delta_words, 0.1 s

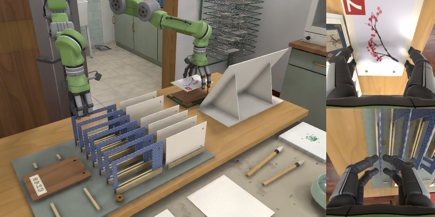R -284 514 878, 4 100 -6, 61 -7 -79, 8, tips 18 -12 147, 18 12 147, -18 13 146, -18 -13 147. L 179 566 1304, -2 100 -1, -61 -1 79, 119, tips 18 68 148, 18 -67 147, -18 -67 147, -18 68 147. Base. Camera 651, 1 49 87, 100 -2 0

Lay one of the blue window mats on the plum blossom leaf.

R down 4 tipaway 0 close 8t500505500i500494500m500495500r500505500 L right 3 down 10 away 3 tipaway 0 close 15t500482503i500529504m500529504r500471504 B500500500
